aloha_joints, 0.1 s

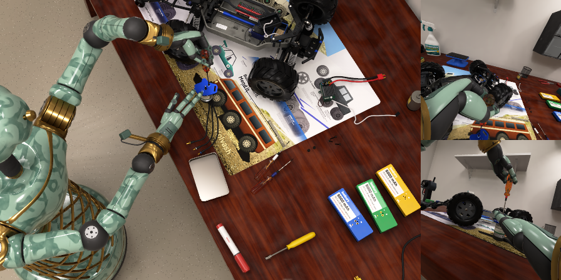R joints 88 -22 89 60 74 14 -131, 333 320 775, -21 69 -69, 58 65 48, 25, tips 46 87 63, 22 120 81, 4 129 86. L joints 153 81 76 98 -104 -86 102, 412 393 961, 74 -39 -55, -37 -92 15, 0, tips 13 -35 103, 15 -42 104, 6 -39 51. Torso joints 420. Camera 682 -334 2443, -13 34 -93, 95 31 -2
[2.678, 1.420, 1.322, 1.710, -1.809, -1.509, 1.783, 0.00, 0.013, -0.035, 0.103, 0.015, -0.042, 0.104, 0.006, -0.039, 0.051, 1.528, -0.392, 1.551, 1.051, 1.291, 0.245, -2.286, 0.31, 0.046, 0.087, 0.063, 0.022, 0.120, 0.081, 0.004, 0.129, 0.086, 0.420]

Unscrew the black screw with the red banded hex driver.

[2.671, 1.379, 1.293, 1.789, -1.927, -1.585, 1.999, 0.00, 0.018, -0.066, 0.084, 0.019, -0.018, 0.089, 0.005, -0.038, 0.053, 1.529, -0.395, 1.549, 1.045, 1.308, 0.246, -2.299, 0.29, 0.046, 0.087, 0.063, 0.022, 0.120, 0.081, 0.003, 0.127, 0.088, 0.420]
